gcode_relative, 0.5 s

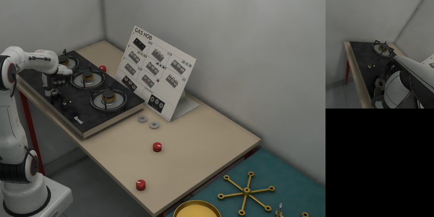R 528 267 74, -5 15 -99, 94 33 0, 20, tips 24 38 154, 24 95 157, 9 63 92, -15 60 81, -31 59 74. Base. Camera -591 -940 1187, 69 39 -61, 49 -87 0

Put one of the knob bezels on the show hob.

G91 G1 X-0.1 Y-0.1 Z-11.7 A0.0 B0.0 C0.0 S5.0
